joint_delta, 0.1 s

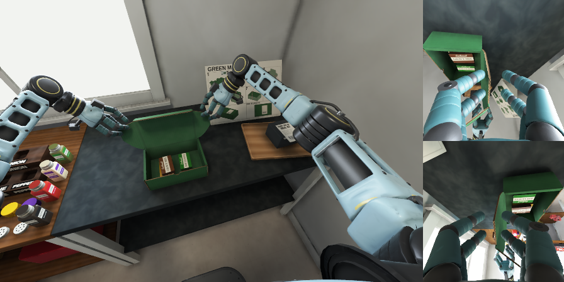R joints 77 26 -62 48 97 -78 -156, 656 -142 204, 15 57 -81, -99 15 -7, 26, tips 18 -21 131, 19 21 131, -19 21 131, -19 -21 131. L joints 77 30 -62 47 98 -80 -160, 656 184 204, 15 -57 -81, 99 16 7, 26, tips 18 21 131, 19 -21 131, -19 -22 131, -19 21 131. Torso joints 713. Base. Head -15 47. Camera 133 -21 612, 66 -18 -73, -26 -97 0

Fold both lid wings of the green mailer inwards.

R467513500557486548504501t500500500i500500500m500500500r500500500 L454548499616487561549501t500500500i500500500m500500500r500501499 B500500500
